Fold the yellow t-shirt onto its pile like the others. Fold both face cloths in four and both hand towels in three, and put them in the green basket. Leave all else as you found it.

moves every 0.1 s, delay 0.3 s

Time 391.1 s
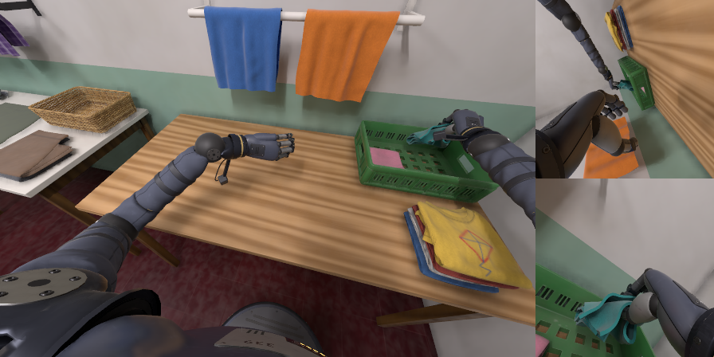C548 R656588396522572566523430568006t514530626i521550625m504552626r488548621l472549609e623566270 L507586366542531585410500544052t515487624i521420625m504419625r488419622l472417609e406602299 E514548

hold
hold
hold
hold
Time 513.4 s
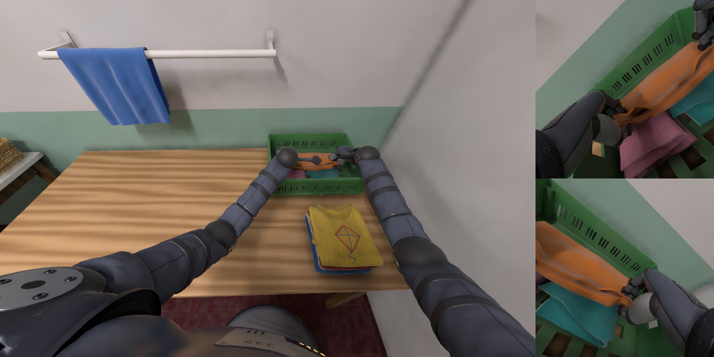C548 R574637396499598520499480598008t516536624i521558625m504560625r487555622l472556609e582601284 L521637394502598520492520402007t517462623i521440625m504438624r488443622l472440609e468613299 E514548

R499501498498500500500 L500501499497500500500e504499500
R500501498497500500500 L500501499e504499500
R500501499497500500500t500510497i499495499m500497499 L500501498498500501500e504499500
R500501499498500500500t499508498i499496499 L500502498497500501500e504498500
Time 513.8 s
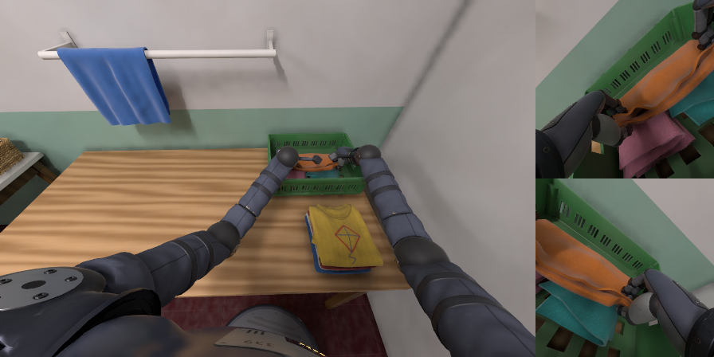C548 R575637395499599517499483599008t517536624i521558625m504559625r487555622l472556609e582601284 L521638393501599517492517402007t517462623i521440625m504438624r488443622l472440609e470613298 E514548

R500501498498500500500t499507498i500497499m500498499l500501500 L500501499t500494498i500504499e504498500
R500500498498500500500t499501499i500501500m500502500r500505500l500506500 L500500499498500500500t499500500i499500500m500499501r500496500l500496500e503499500
R500500498498500500500t499494500i500507500m500507500r500511500l500510500 L500500498498500500500t498511501i500492501m500493501r500491500l500491500e503499500
R500499498498500500500t499488500i500512500m500511500r500516500l500512500 L500499497498500500500t498516501i500489501m500491501r500491500l501490500e503499499
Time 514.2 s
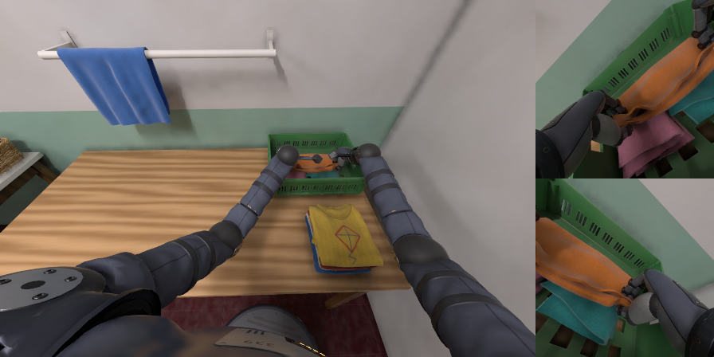C548 R575638394499599513499487599009t516535624i521558625m504559625r487555622l472556609e582599285 L521638392501599513492513401007t517462623i521440625m504438624r488443622l472440609e472612298 E514548

R500498497498500500500t499492500i500508500m500506500r500509500l500509500 L500498497498500500500i501492500m501494500r500491500l500491500e503499499
R500498497498500500500t500489500i500510500m500508500r500510500l500511500 L500498497498500500500t500511500i500492500m500493500r500490500l500491500
R500498498498500500500t500495500i500505500m500505500r500505500 L500498497498500500500t500505500
R500498498498500500500t500492500i500507500m500508500r500508500l500509500 L500498498t500506500i500494500m500494500r500493500l500493500
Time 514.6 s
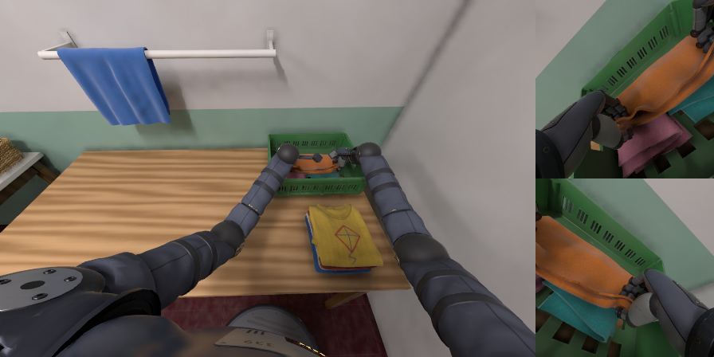C548 R575638393499600510499490599026t515527624i521567625m504568625r487568622l472567609e582599285 L521638391501599510492510401027t515474624i521431626m504431625r488434622l473431609e473612298 E514548

R500498498i500505500 L500498498498500501500t500505500i500495500m500495500r500495500l500495500
R500498498499500500500l500504500 L500498498i500497500
R500498498t500498500i500502500m500502500r500502500l500502500 L500498498499500500500i500498500m500498500r500498500l500498500
R500497498499500500500 L500498498
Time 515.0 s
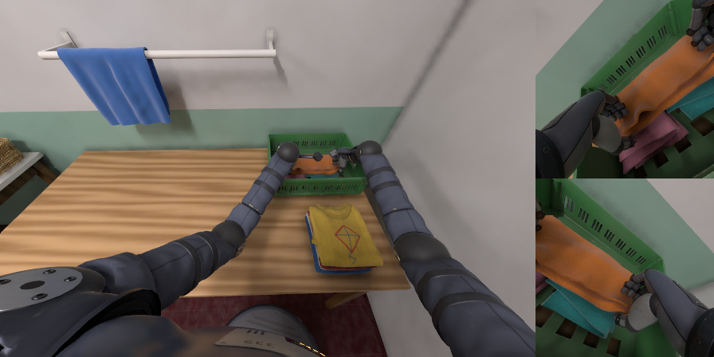C548 R575637392499600507499493600043t515518624i521576625m504576625r487576622l472578609e583598285 L521637390501600508492508401043t515482624i521424625m504424625r488424622l473422609e474611298 E514548

R500497498498500500500t500498500i500501500m500501500r500502500l500501500 L500497499499500500500t500501500i500499500m500499500r500499500l500498500e505499498
R500497498m500501500 L500497499i500499500r500499500l500499500
R500498498499500500500i500502500m500501500l500501500 L500497498499500500500t500502500i500499500m500499500r500498500l500499500
R500498499i500501500 L500497498i500499500m500499500
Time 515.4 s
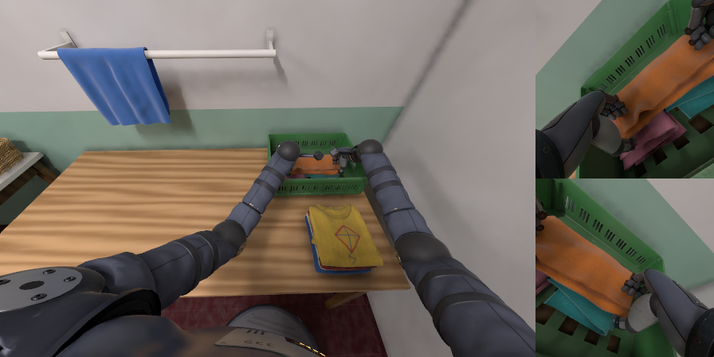C548 R575636391499600506499494600048t515515624i521578625m504579625r487579622l472581609e583598286 L521636389500600506492506401048t515485624i521421625m504421625r488421622l473419609e475611298 E514548

R500497500499500500500t500499500i500501500m500501500l500501500 L500497499499500500500i500499500l500499500
R500497499 L500498500
L500499500
hold
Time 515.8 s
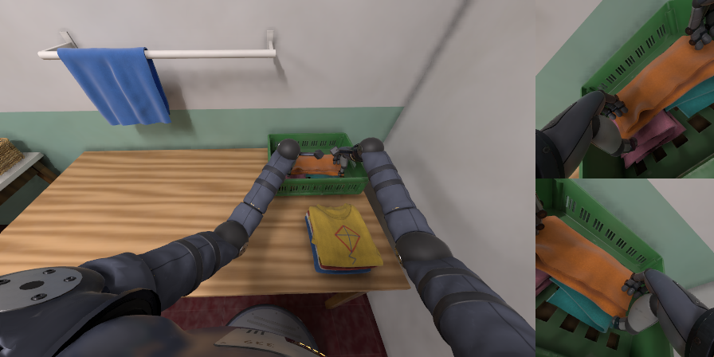C548 R575635391500600504499496600051t515514624i521580625m504580625r487580622l472582609e583597286 L521635388500600504492504400051t515486624i521420625m504420625r488419622l473418609e475611298 E514548

R500500500
hold
hold
hold
R500490500501500499500 L501489500
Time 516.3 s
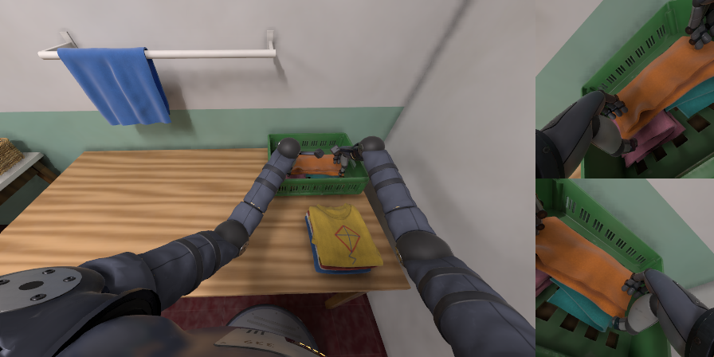C548 R575634390499600503499497600052t515513624i521580625m504580625r487580622l472582609e583597286 L521635388500600504492504400051t515487624i521420625m504420625r488419622l472417609e476611298 E514548

R500479499502500499500 L501477499501500500500
R500467499505498499500 L500466499502500500500
R499459498509496498500t500501500l500499500 L499460498504500500500t501498500i500501500r500501500l500501500
R499456497512494496500i500499500m500499500 L499458498506501500500t500499500m500501500
R500458495513493495500i500500501r500499500 L499461497506501499500t500499500m501500500l500502500
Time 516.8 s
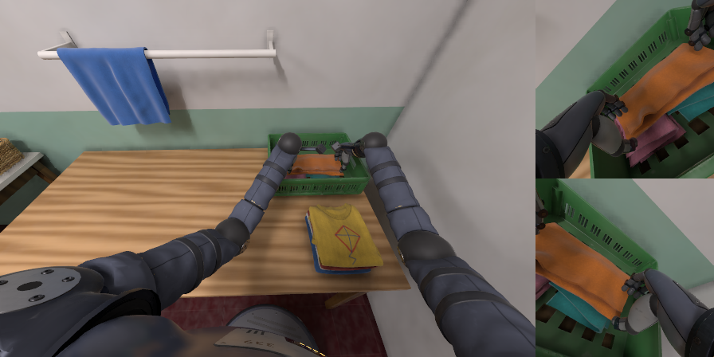C548 R575626390501600507498493600052t515513624i521580625m504580625r487580622l472582609e585597285 L521626388500600505492505400051t515487624i521420625m504420625r488419622l472417609e477609299 E514548

R499466495512492493500t501505500i500497500 L499469498506501499500t500495500i500503500m500502500r500501500l500501500e496497506
R499475496510491491500t500501500i500499500 L498477500507500500500t500499500i500501500m500501500e492499505
R499481496508491489500m500499500 L497484502507500500500e492501504
R498484495506491487500 L496487503507500500500e491502503
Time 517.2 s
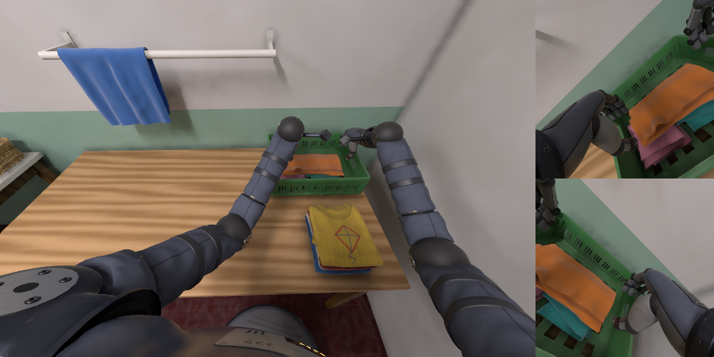C548 R575608389507596527486475596049t515515624i521579626m504579625r487580622l472582609e591598282 L521609387502599515491515402048t515485624i521421625m504421625r488420622l473419609e476607302 E514548

R498486494506492486500 L494488505507500500500e490502503
R499486494506492486500 L493489507507500499500e489502503
R499489493506492486500 L491491508507500499500e488502503
R499489493506491486500i500499500l500499500 L490492509507500500500r500501500l500501500e488502503
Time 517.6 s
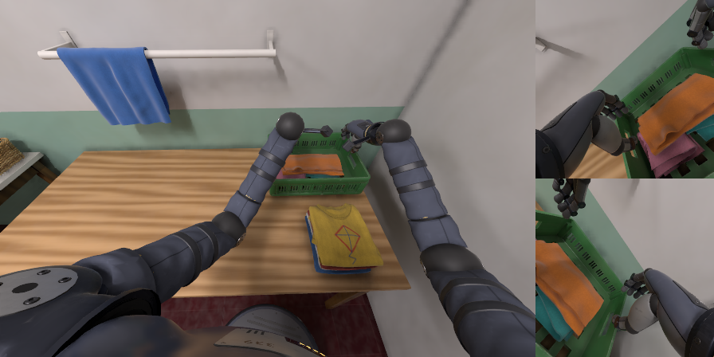C548 R575600388520590539468468589048t515515624i521579625m504579625r487579622l472582609e595598279 L519602389501597526491526404047t515484624i521422625m504421625r488421622l473419609e472607303 E514548

R499490492506491486500 L489493510507499500500e487502503
R500490492506492487500 L489494510507499500500e487502503
R500492492506492487500 L489494511508500500500
R500492492507492486500t500501500r500499500 L489494511508500499500t500499500i500501500
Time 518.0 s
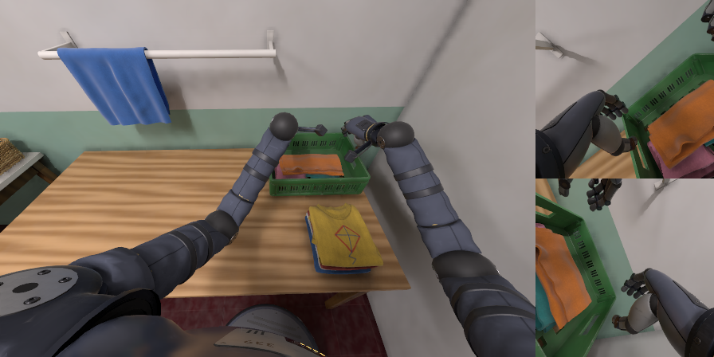C548 R575594385533579551450469581048t515515624i521578625m504579625r487579622l472581609e600597276 L515599394501593536492536407048t515484624i521422625m504421625r488421622l473419609e467608304 E514548

R499493491507492486500m500499500 L488494511507500499500m500501500
R499494491506491487500 L488494511507500500500
R500495492506491486500 L488495510507499500500e484501503
R501495492506492486500t500501500 L489495508507499500500i500501500e479499505
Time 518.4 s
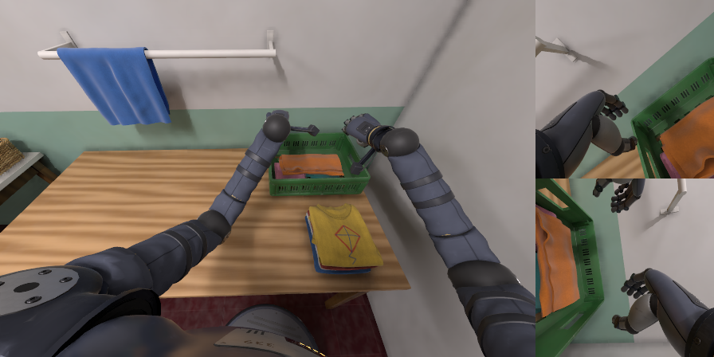C548 R575590382541565563434473570047t515516624i521578625m504578625r487579622l472581609e606597271 L510596399502589546492546412047t515484624i521422625m504422625r488421622l473420609e462609305 E514548

R500495492506492487500t500501500 L489493507507500500500i500501500e482500503
R500495492506492486500t500500501 L490492506508500499500i500499500e487502500
R501495492506492486500t500499500 L491493504508500499500i500499500e488502499
R501495493506492486500t500500499r500499500l501499500 L492492502507500500500t500499500i500501500r500501500l500501500e486501500
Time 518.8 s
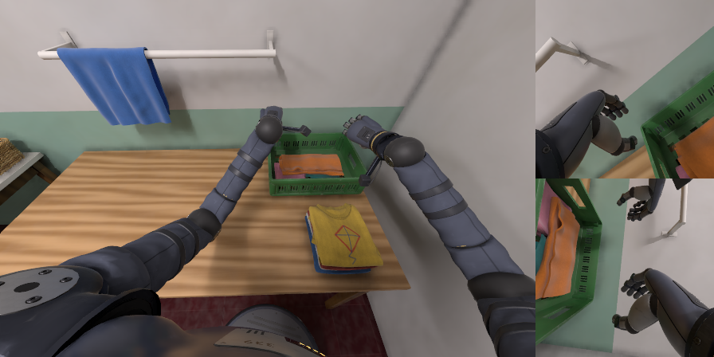C548 R575587378544549575421482559046t515517624i521578625m504578625r487579622l472581609e611595266 L505593403501583556492556417046t515484624i521423625m504422625r488421622l473420609e455609306 E514548

R500495493504493485500t500500499 L493490500507501501500t500500501i500501500e484500502
R499495494502495484500 L494489499508502501500e482500501
R499494495502496484500 L493488498509503501500
R499495494501496484500 L493488497509503501500t500499500m500501500
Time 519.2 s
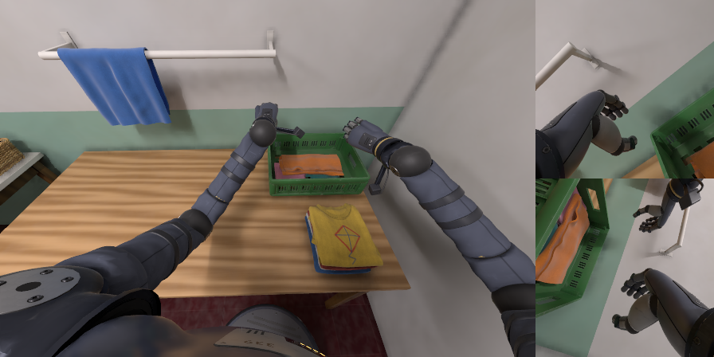C548 R575585375544532583412497548046t515516624i521578625m504578625r487578622l473580609e617592262 L501589404501576565492565424045t515483624i521423625m504422625r488422622l473420609e448610306 E514548

R498495494500496483500t500505500i500497500m500499500 L494487497509503501500
R498495494500496483500t500500501i500499500m500499500 L495486498509503501500
R498495494501496483500 L494486498509503501500
R498496494501496483500t500498500l500499500 L494486497508503501500r500501500
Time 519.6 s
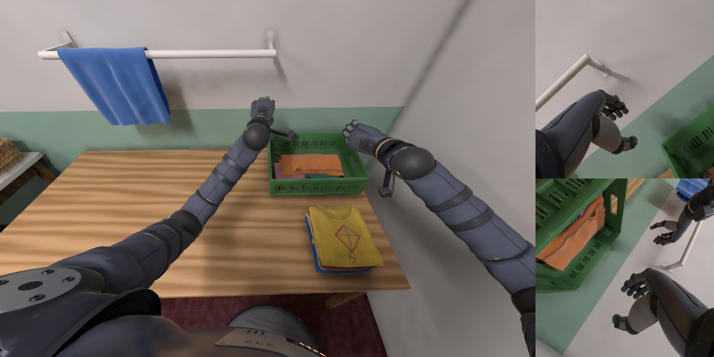C548 R575582373546519587411519542045t515517624i521577625m504577625r487578622l473580609e620587262 L498583404503566575487574434045t515483625i521423625m504423625r488422622l473420609e442611305 E514548

R498496495501496483500 L494486497508503502500
R498496495501496484500 L495486497509503502500
R498497495500497484500 L495486497509503501500
R498497495501497483500t500501500i500499500r500499499 L496487497509503501500l500501500
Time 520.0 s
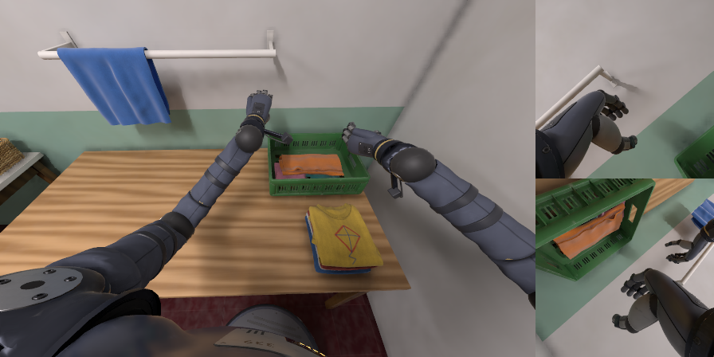C548 R574579371543505590417541538045t515517624i521577625m504577625r487578622l473579609e623583261 L496576403505556582483582445044t515483625i521423625m504423625r488423622l473420609e436611305 E514548

R498499495501496483500 L497488497509503501500
R498499495500496483500 L498488496509504501500
R498500495500498483500 L499489496508504502500
R499501496501499483500t500501500 L499491496508505502500i500501500m500501500
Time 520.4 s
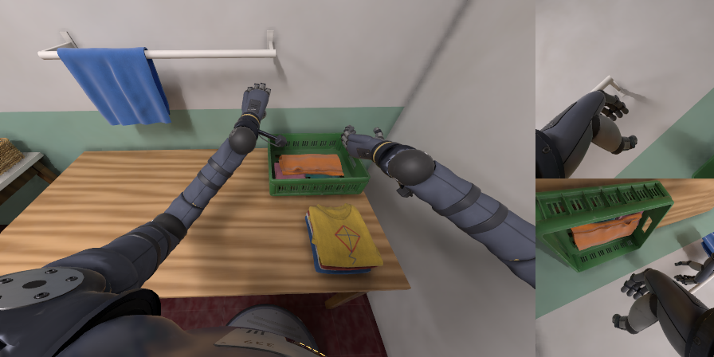C548 R573578368538493592428560534044t515517624i521576625m504577625r487577621l473579609e624579261 L494570402508544589478588458044t515483625i521423625m504423625r488423622l473421609e432611303 E514548

R498501496500500483500m500499500 L500492495508506503500
R498500496500502483500 L500491493507506503500
R498500497500502483500 L501491490507506503500e484495500
R498501497500502483500r500499500l500499500 L502492488507506503500t500499499r500501500e483495499
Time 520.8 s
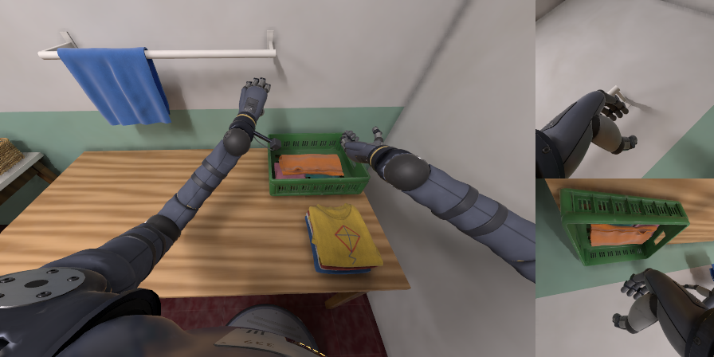C548 R572578366533483593446577533043t515518624i521576625m504577625r487577621l473579609e624577262 L494565400514533593472592471044t515483625i521424625m504424625r488423622l473421609e427611302 E514548

R499501496500502483500 L502492487507506503500
R499500496500502483500 L503492485507506503500
R499501496500502483500 L503492484507506503500
R498501497500502483500t500501500 L504494484507506503500l500501500e486496497
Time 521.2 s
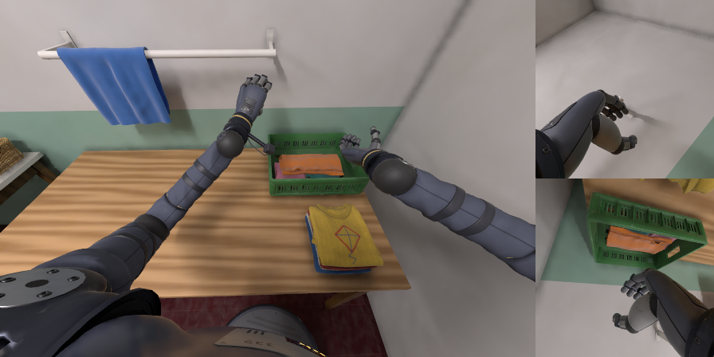C548 R571578365530474592469588535043t515518624i521576625m504576625r487576621l473578609e623576265 L495561395521524595466593484042t515482624i521424625m504424625r488424622l473421609e421609301 E514548

R498500497500502483500t500501500 L504494483507506503500i500501500
R499500497500502483500t500500501 L504494484507506503500
R499501498500501487500t500499500 L504496487505505502500
R500501499500501492500 L503497491503503501500
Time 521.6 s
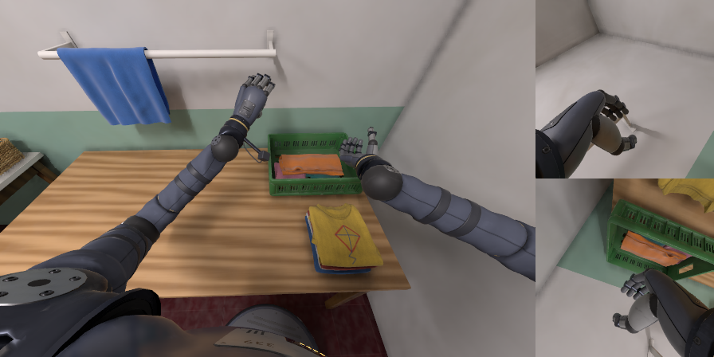C548 R570577363524466591495593536042t515519624i521576625m504576625r487576621l473578609e621575268 L497557388528515595460592497042t515482624i521424625m504424625r488424622l473422609e415608299 E514548

R500500499500501496500 L502499496502502501500
hold
R500500500t500501500
hold
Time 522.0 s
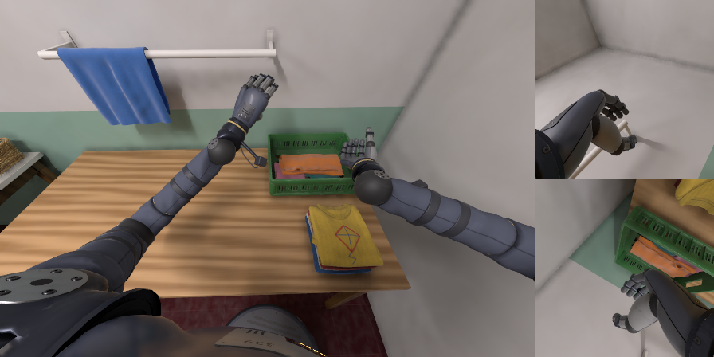C548 R570578363520462590509593537043t515518624i521576625m504576625r487576621l473578609e620575270 L499556384533511594458591505042t515482624i521425625m504424625r488424622l473422609e414608298 E514548

hold
L501499499501500500500
L503497497503501502500
L507495494505502504500
L511493491508502506500
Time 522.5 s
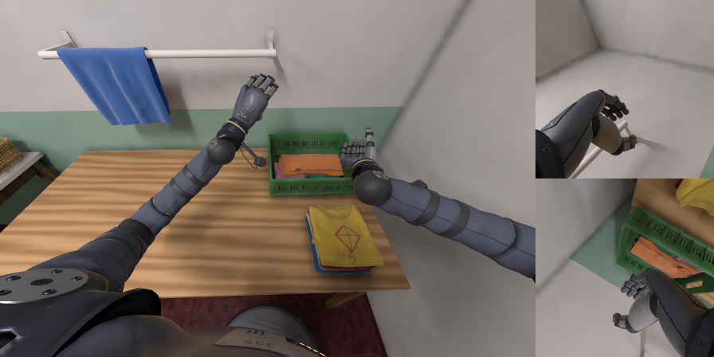C548 R570578363520462590509593537042t515519624i521576625m504576625r487576621l473578609e620575270 L499556384533510594458590505042t515482624i521425625m504424625r488424622l473422609e414608298 E514548

L515493487511503508500e500496504
L518493484514505510500e499495505
L521495482516506513500e499494506
L524498480517506515500
